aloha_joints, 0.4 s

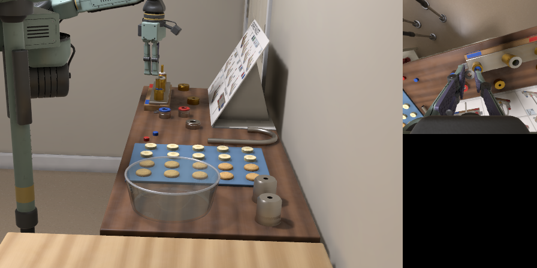R joints -74 106 69 112 66 103 9, 626 103 135, 0 -1 -100, 79 61 -1, 20. Torso joints 618. Base. Camera -377 -1419 558, 59 74 -33, 79 -61 5
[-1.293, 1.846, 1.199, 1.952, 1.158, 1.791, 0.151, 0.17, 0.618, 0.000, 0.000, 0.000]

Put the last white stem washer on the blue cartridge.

[-1.319, 1.852, 1.243, 1.916, 1.187, 1.768, 0.227, 0.12, 0.619, 0.000, 0.000, 0.000]
